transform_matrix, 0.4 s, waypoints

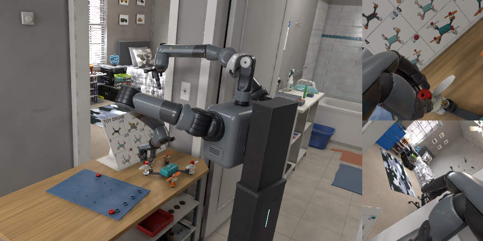R 685 -26 470, 24 -36 -90, 86 -36 37, 96, tips 17 -13 122, 29 106 123, 6 107 125, -18 107 121. L 488 161 84, 2 1 -100, -99 -14 -3, 15, tips 17 -32 123, 25 -63 125, 6 -64 124, -13 -40 61. Base. Camera -689 1024 828, 70 -64 -32, -65 -75 8
right matrix: 0.452 0.859 0.240 0.685 0.864 -0.356 -0.356 -0.026 -0.220 0.368 -0.903 0.470; gripper: 0.096; thumb: 0.017 -0.013 0.122; index: 0.029 0.106 0.123; middle: 0.006 0.107 0.125; ring: -0.018 0.107 0.121
left matrix: 0.139 -0.990 0.025 0.488 -0.990 -0.138 0.013 0.161 -0.010 -0.027 -1.000 0.084; gripper: 0.015; thumb: 0.017 -0.032 0.123; index: 0.025 -0.063 0.125; middle: 0.006 -0.064 0.124; ring: -0.013 -0.040 0.061
base: 0.000 0.000 0.000

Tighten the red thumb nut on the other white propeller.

right matrix: 0.452 0.859 0.240 0.685 0.864 -0.355 -0.356 -0.026 -0.220 0.368 -0.903 0.470; index: 0.029 0.106 0.124
left matrix: -0.102 -0.994 0.028 0.487 -0.995 0.102 0.009 0.161 -0.012 -0.027 -1.000 0.084; gripper: 0.000; thumb: 0.020 -0.061 0.111; index: 0.024 -0.047 0.119; middle: 0.006 -0.049 0.118; ring: -0.013 -0.041 0.058
